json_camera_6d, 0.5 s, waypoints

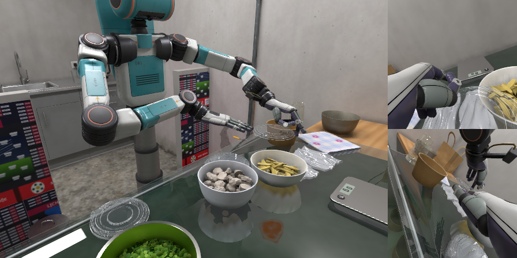R 130 38 910, 32 90 30, 94 -26 -23, 26, tips 55 104 74, 27 140 92, 5 150 97, -17 142 93, -40 120 81. L 334 14 827, 10 99 -7, -80 12 58, 0, tips 39 -76 87, 21 -104 119, 3 -75 126, -8 -31 79, -18 -32 71. Camera 1351, -1 -93 -36
{"right": {"position": [0.130, 0.038, 0.910], "rotation": [0.133, -0.356, 0.925, 0.937, -0.259, -0.235], "gripper": 0.026, "thumb": [0.055, 0.104, 0.074], "index": [0.027, 0.140, 0.092], "middle": [0.005, 0.150, 0.097], "ring": [-0.017, 0.142, 0.093], "little": [-0.040, 0.120, 0.081]}, "left": {"position": [0.334, 0.014, 0.827], "rotation": [-0.588, 0.003, -0.809, -0.803, 0.122, 0.584], "gripper": 0.000, "thumb": [0.039, -0.076, 0.087], "index": [0.021, -0.104, 0.119], "middle": [0.003, -0.075, 0.126], "ring": [-0.008, -0.031, 0.079], "little": [-0.018, -0.032, 0.071]}}

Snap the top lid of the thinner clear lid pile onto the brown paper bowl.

{"right": {"position": [0.185, 0.017, 0.976], "rotation": [0.088, -0.360, 0.929, 0.943, -0.270, -0.194], "gripper": 0.027, "thumb": [0.055, 0.104, 0.074], "index": [0.026, 0.140, 0.092], "middle": [0.003, 0.152, 0.094], "ring": [-0.017, 0.141, 0.092], "little": [-0.040, 0.120, 0.081]}, "left": {"position": [0.391, -0.010, 0.904], "rotation": [-0.529, 0.021, -0.848, -0.839, 0.137, 0.527], "gripper": 0.000, "thumb": [0.039, -0.076, 0.087], "index": [0.021, -0.104, 0.119], "middle": [0.003, -0.069, 0.125], "ring": [-0.008, -0.031, 0.078], "little": [-0.018, -0.032, 0.071]}}
